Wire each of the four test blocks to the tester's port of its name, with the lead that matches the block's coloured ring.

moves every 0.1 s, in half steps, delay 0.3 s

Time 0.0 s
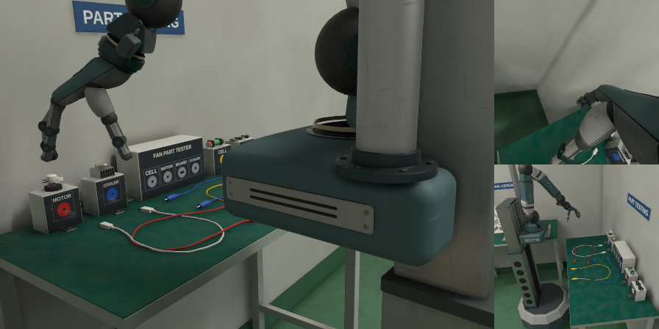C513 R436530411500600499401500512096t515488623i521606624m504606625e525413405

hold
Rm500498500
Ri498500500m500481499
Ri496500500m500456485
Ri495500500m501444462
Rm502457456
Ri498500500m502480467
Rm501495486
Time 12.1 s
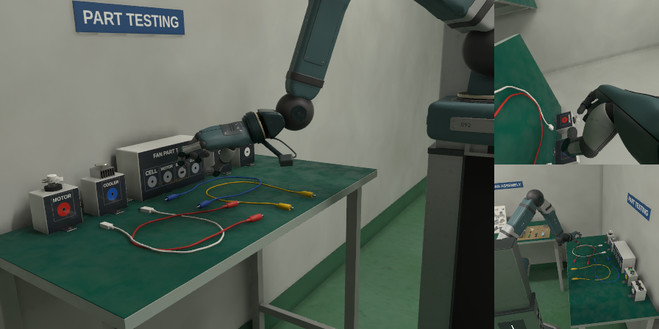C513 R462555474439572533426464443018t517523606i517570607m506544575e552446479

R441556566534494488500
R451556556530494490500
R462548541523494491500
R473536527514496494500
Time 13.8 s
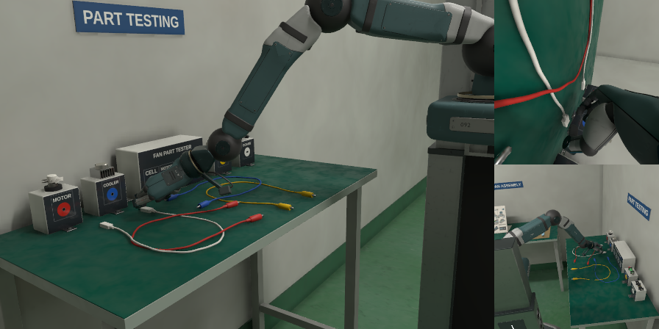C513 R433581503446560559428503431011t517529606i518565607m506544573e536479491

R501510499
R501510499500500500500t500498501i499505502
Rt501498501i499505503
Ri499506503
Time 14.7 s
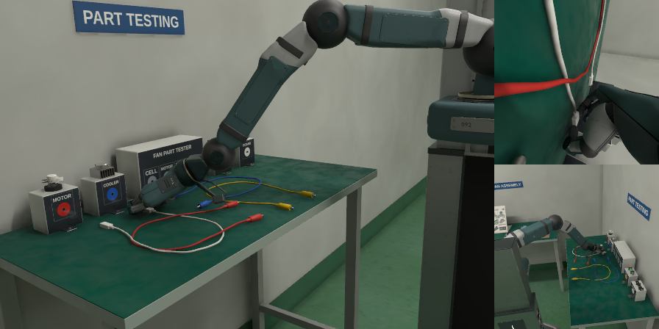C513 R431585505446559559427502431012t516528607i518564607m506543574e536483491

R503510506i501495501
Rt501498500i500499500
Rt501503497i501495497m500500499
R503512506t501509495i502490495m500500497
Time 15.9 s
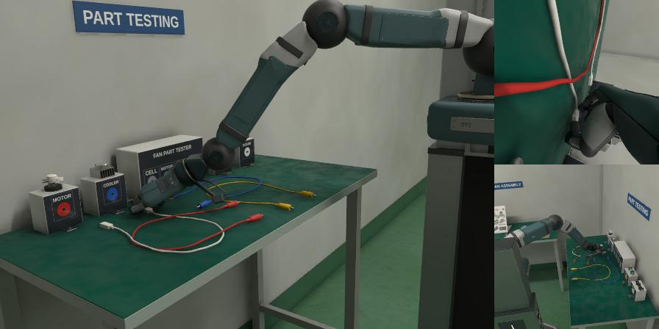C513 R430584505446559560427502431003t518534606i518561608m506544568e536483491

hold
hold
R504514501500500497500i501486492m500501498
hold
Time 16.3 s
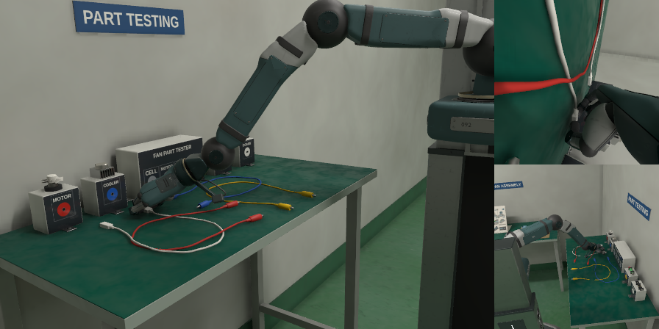C513 R430584505446559559427502432003t518534606i520561608m506544565e536483491

hold
hold
R503492503
R507470504
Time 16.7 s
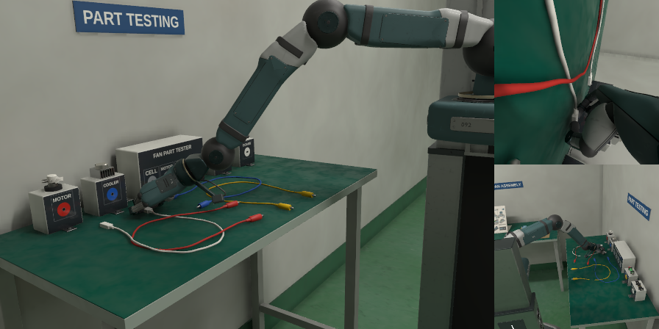C513 R430584505446560559427502432004t518534606i519561608m506545563e536483491

R528444511500502500500t501510495i502488493
R555436518499504499500t500505497i501492495m500501499
R571444522497506497500t500504498i501493496
R579456525497508497500t500506498i501492495
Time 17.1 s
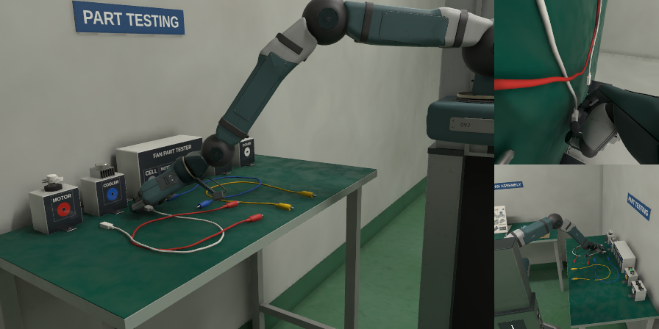C513 R433578506447560560427503432004t518534606i519560608m506545563e537476492

R587470529497508497500t501507497i502490494
R591484530496510496500t501509496i502489493
R591494530496510496500t501510495i503488493
R592498532497510497500t501512494i503487492
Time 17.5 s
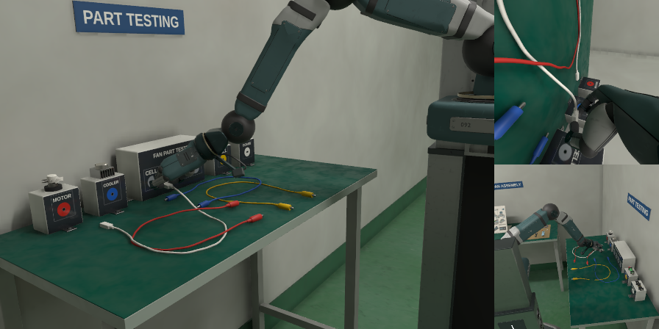C513 R450569511451562561423502436005t518533606i518560608m506546562e544458494

R592500532497510497500
R592502532496510496500t501513494i501486491
R592506532496512496500
R589512532497512497500
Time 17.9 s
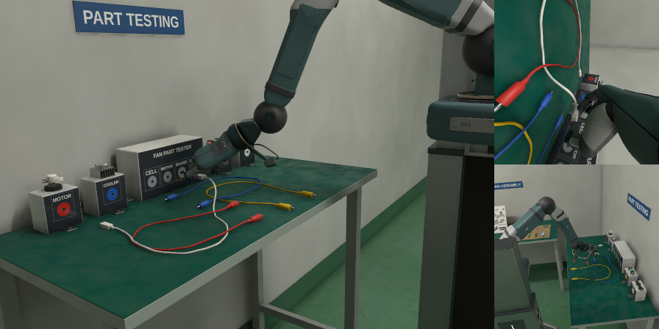C513 R468568516456565562420502441004t518533606i521560608m506546562e550449497

R585526530497512497500
R581538529497512497500t500512495i502487493
R567548523497510497500t500508497i502491495
R551552519499508499500t499506498i501493496
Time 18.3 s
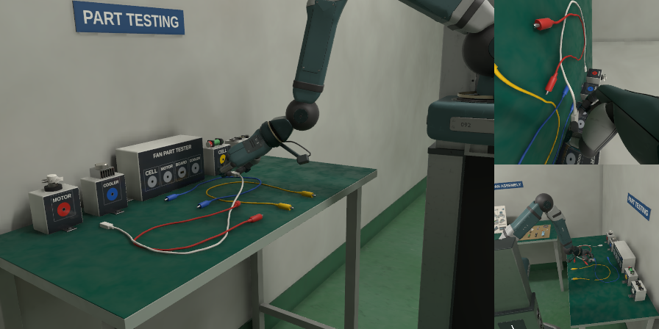C513 R488570523463567564415502448005t518533606i518560608m506546562e554446502

R528548511499506499500
R511540506
R501524501
R500510500
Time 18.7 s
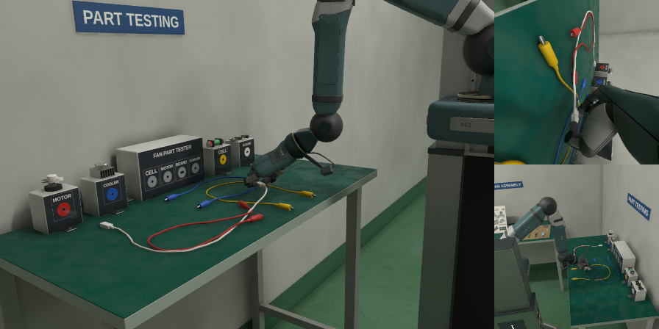C513 R501580527468569565412503454005t518533606i518560608m506546562e550453507

hold
hold
Rt500505498i501493496
Rt500502499i501497498
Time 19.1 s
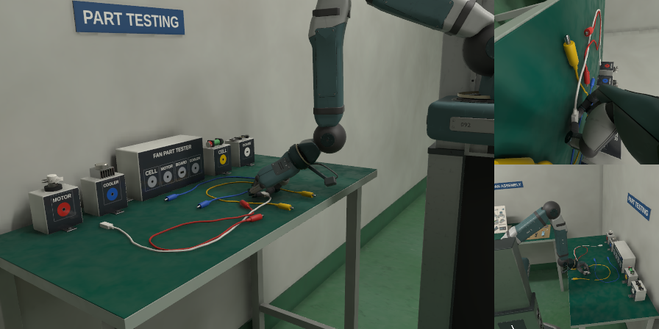C513 R502585527469569565411503454005t518533606i518560608m506546562e548456507

Rt500499500i500501500
Rt500497500i500503500
Rt500495502i499505500
Rt498487500i498514499m500499504
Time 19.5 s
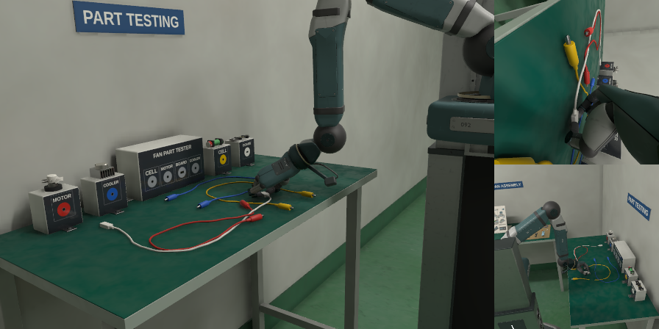C513 R502585527469569565411503454005t518533606i518560608m506546562e548456507

Rt499491499i498515499m500499506
Rt499491499i499509499
Rt500498500i500501500m500500506
Rm500500506
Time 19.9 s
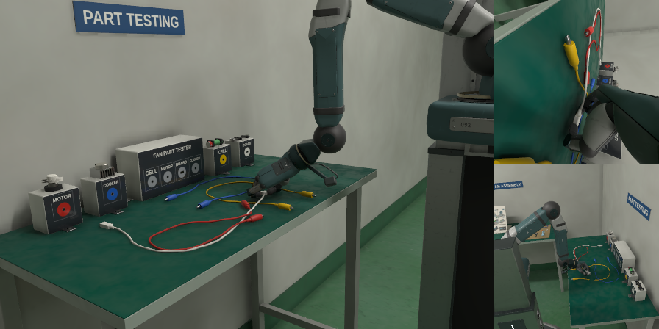C513 R502585527469569565411503454018t517524607i517569608m506545564e548456507

Rm500499505
Rm500499503
hold
Rm500500501
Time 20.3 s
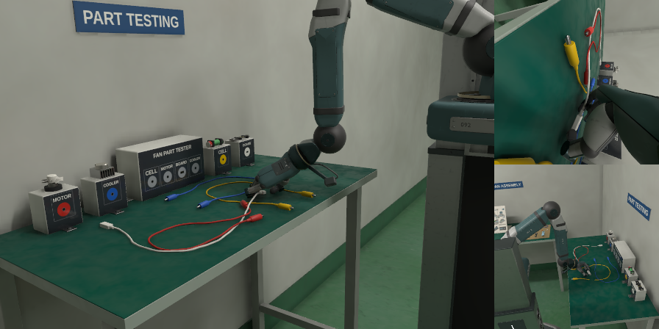C513 R502585527469569565411503454024t516520607i517574607m506544572e548456507

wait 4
R500474500t500501500i500499500
R497446497t501506499i501495499m500500498
R483422489500496500500t500503499i500498499m499500500
R464412479501492501500t501508498i501493498m500500498
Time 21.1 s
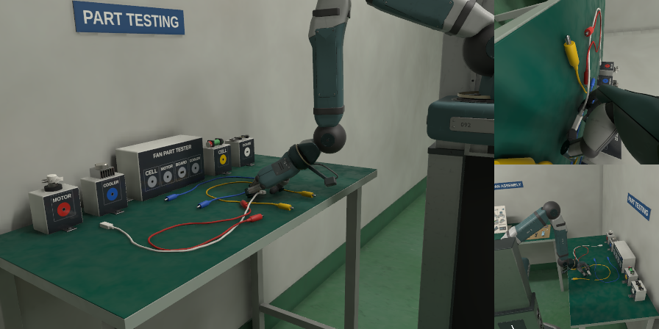C513 R502584527469569565411503454023t516521607i517573607m506544574e549454507

R440424464503488500500t500500499i500499500m500500501
R419444448503484500500t500505499i501494499m500500498
R405466440501482501500t500497502i500502502m500500502
R399482437501482501500t500497501m500500501
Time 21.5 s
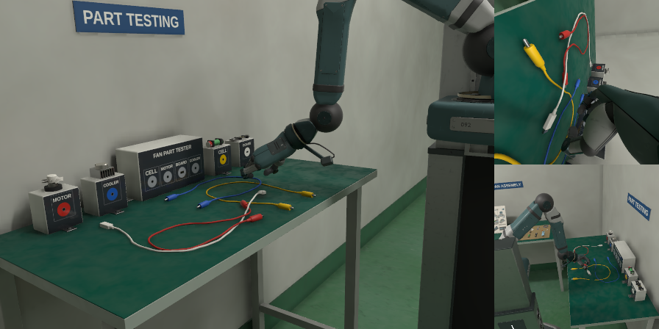C513 R494565523465569564414503449014t517527605i517568606m506544573e558441501

R398492436501484501500t500496501
R398498433501484501500
R399500432501484501500
R399502432501486504500
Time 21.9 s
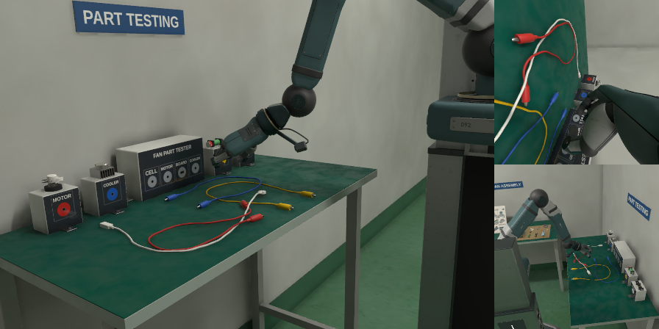C513 R475560512457568560420503440017t517525606i517569608m506544574e555442493

R399502432501486504500
R398506433501488501500
R399518434501488501500
R406532436501490504500
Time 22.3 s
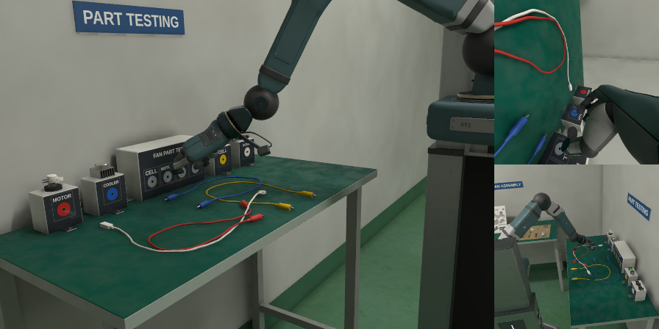C513 R452560498450566556428503431018t517524606i517569608m506544574e548451487

R419546443500490503500
R432554453500492503500
R449548464500494503500
R466538475
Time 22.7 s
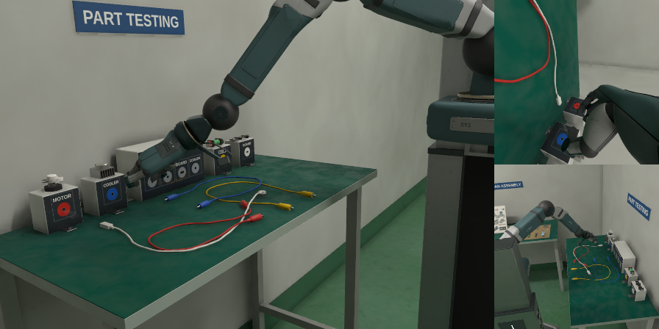C513 R431565484445565552433503425018t517524606i517569608m506544574e540468482

R481524485
R491512492501498501500
R497504494
hold
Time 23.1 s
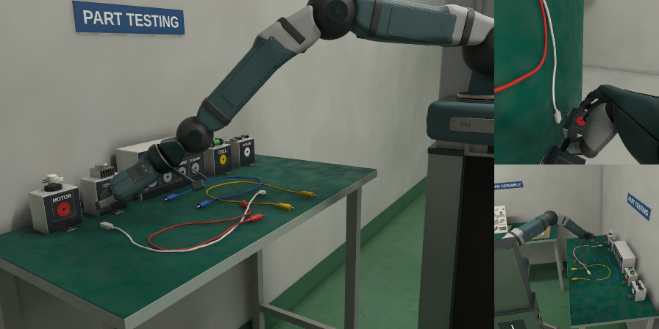C513 R421574478443565550436503423018t517524606i517569608m506544574e536482479

R499500499
hold
hold
hold
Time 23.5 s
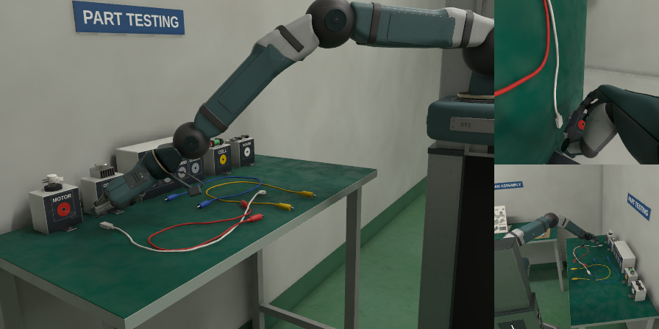C513 R420575477442564550436503423018t517524606i517569608m506544574e536483479

R494510506500502500500t500501500i500498500
R486522511t500506499i500494498m500500498
R482528513499502499500t500502499i500498499m500500501
R483526511497502500500t501507498i501494497m500500498
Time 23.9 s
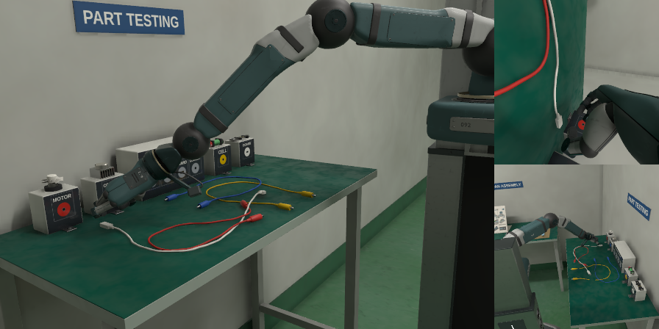C513 R419577478442564551436503423017t517524606i517569608m506544574e535484479

R485526513499502501500t501500500i500499500m500500501
R486528511t501505499i501494498m500500498
R492522506t500499501i500500501m500500501
R499514501500500500500i499503502m500500501
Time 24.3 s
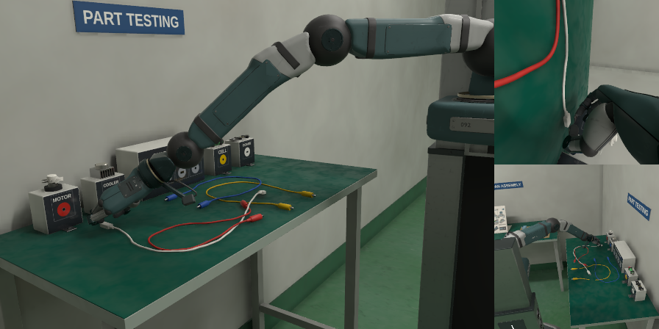C513 R415582480443565551435503424010t518529605i518564606m506543573e534494481

R501508501i499504502m500500502
Rt500498501
R500506500i499503502
Rt500498501
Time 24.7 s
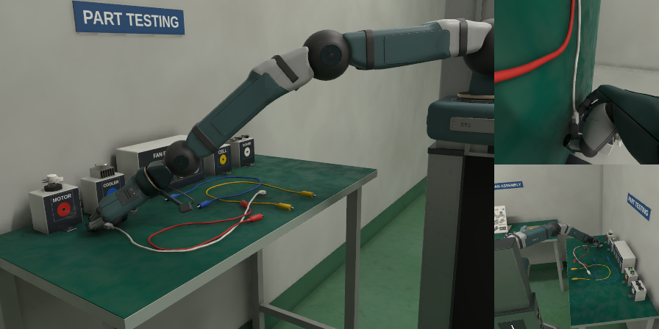C513 R414585481443564551434502425009t517529605i518564606m506543574e534499481

Rt500503501i500498502
Rt500504501i500497501
Ri500496501
Rt501504500i501496501
Ri501495501
Ri501495500
